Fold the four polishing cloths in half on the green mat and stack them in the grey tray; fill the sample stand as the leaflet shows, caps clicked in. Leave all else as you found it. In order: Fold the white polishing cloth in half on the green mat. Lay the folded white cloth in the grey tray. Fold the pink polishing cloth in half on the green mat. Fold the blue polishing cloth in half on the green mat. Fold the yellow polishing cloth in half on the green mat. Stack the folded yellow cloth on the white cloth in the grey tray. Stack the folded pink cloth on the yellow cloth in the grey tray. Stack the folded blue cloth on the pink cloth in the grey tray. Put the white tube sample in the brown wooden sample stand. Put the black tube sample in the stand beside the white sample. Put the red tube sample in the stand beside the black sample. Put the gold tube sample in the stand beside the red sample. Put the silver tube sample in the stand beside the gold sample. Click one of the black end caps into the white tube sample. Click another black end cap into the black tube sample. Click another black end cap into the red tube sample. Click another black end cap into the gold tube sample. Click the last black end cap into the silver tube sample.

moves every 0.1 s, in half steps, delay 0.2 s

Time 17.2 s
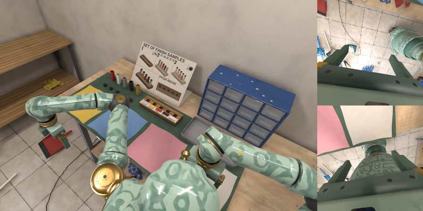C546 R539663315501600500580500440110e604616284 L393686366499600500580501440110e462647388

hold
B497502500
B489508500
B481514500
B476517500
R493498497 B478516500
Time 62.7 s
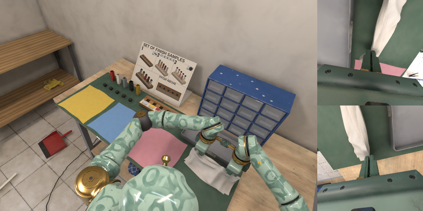C546 R585697339501600502561498579002e614660274 L557698363502600502439502421002e487658377

R502450515506500494500 L497448511507500496500
R504454521507500493500 L499454517509500495500
R509460534509500492500 L505458532510500494500
R515460547511500491500 L512458547511500491500
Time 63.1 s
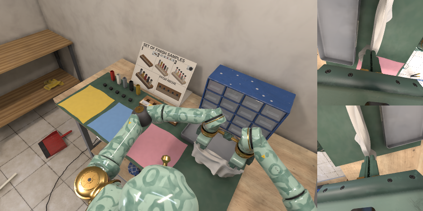C546 R585686342504600505561493579002e612653276 L557687365505600506439507421002e486651377

R519464558511500491500 L517462558513500490500
R521470565513500490500 L518468564514500492500
R522480566513500490500 L519476566514500492500
R525486564513500490500e471484529 L523486564513500490500
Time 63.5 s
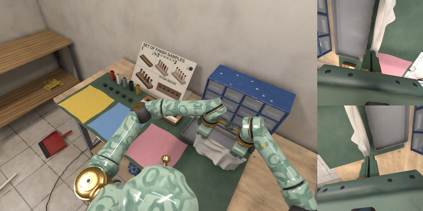C546 R589679353510599513560484578002e607647282 L560680376511599513440517422002e486646376

R525492560513500490500 L520492560513500490500
R522498555513500490500 L520498556512500493500
R520504551511500491500 L519500550512500493500
R520504549509500492500 L519502550510500494500
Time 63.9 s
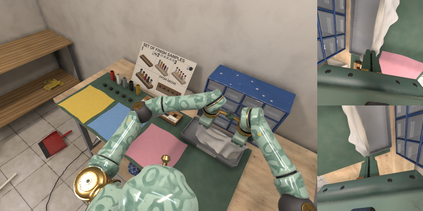C546 R594677366516597521558474577002e602645288 L564678389516596521441527424002e487645375

R518504545509502492500 L517502546509500492500
R519504542509500492500 L517504543509500492500
R520506540510500494500e482498516 L517504539510500494500
R517506536509500495500 L516506537509500495500
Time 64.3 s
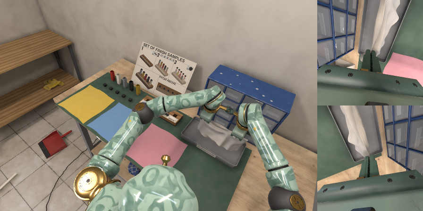C546 R597678376520594526557467575002e597646293 L568678399521594527443534426002e488647375

R515504533507500493500 L514506534507500496500
R513506529506500494500 L512506530506500494500
R513508525506500494500 L511506526
R511508522 L509506523505500497500
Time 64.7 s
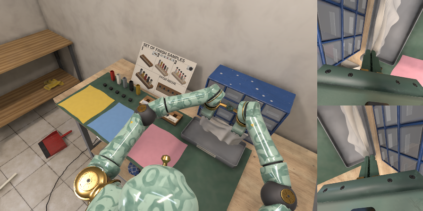C546 R601679383524592531556461573002e592646296 L571679406524592531444540427002e490648374

R511506519505502497500 L509506518505500497500
R510506517 L508506516505498497500
R508506514502500496500 L505504516503498498500
R507506512502500496500 L507504515503500498500
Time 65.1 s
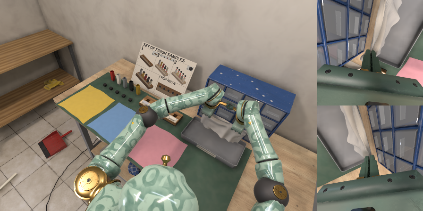C546 R603680387525591534556458572002e589647299 L573680410526590534445543428002e492649373

R507504512502500496500 L506504513503500498500
R506504510503500498500 L504504510
R503504505 L501502506502500499500
hold
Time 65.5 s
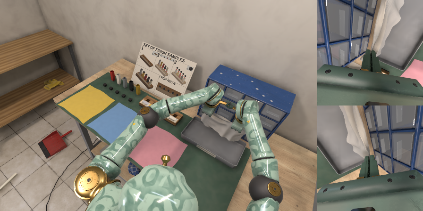C546 R604681390527590535554456571002e586648300 L575681413527589535446545429002e493650372

hold
R502500499 L499500498
hold
hold
